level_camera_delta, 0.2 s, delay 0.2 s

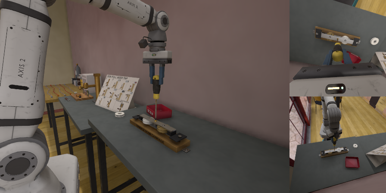R 50 82 598, 1 100 2, -82 -1 57, 30. Camera 1170, 0 24 97, 100 0 0

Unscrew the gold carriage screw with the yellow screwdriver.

R499502500499392499491
